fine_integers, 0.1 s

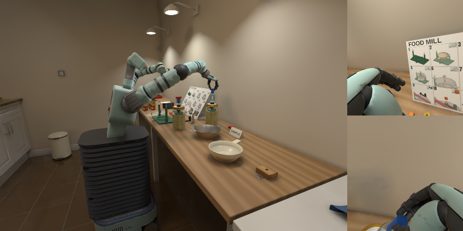R 710 -117 1090, 14 18 -97, 87 -49 3, 14, tips 13 26 104, 18 52 105, 3 53 105. L 538 313 1101, 26 -22 -94, -66 -75 0, 81, tips 13 10 103, 18 -89 104, 3 -90 105. Base. Camera -7 -1178 1210, 34 91 -25, 93 -36 -2
70976,-11652,109013,-26163,-15342,-3226,1408,1288,2585,10383,1802,5204,10501,329,5304,10505,53815,31346,110121,27916,-10451,4994,8060,1272,1033,10331,1781,-8910,10423,343,-8961,10523,0,0,0

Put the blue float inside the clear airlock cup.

70969,-11616,107918,-26334,-15455,-3101,20,1342,3514,10100,1755,4585,10299,349,4993,10397,53822,31390,110108,27915,-10453,5003,8060,1268,1025,10334,1784,-8896,10429,342,-8945,10527,-3,-3,1
